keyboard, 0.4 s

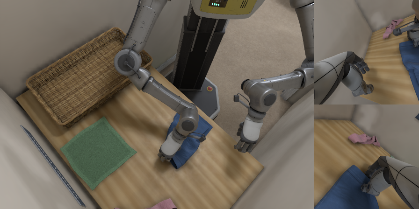R 119 1070 292, 3 100 4, -68 5 -73, 12, tips 16 34 135, 25 62 136, 7 64 136, -11 63 131. L 399 946 328, 0 100 0, 19 0 98, 42, tips 14 -22 134, 24 -80 135, 7 -80 135, -11 -81 131. Base. Camera 1089, 5 89 46, 100 -6 0

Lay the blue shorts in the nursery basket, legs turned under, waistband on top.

R> d2 w2 x12 thumb 0 5 -1 index 0 -5 -1 middle 0 -1 0 ring 0 -8 0
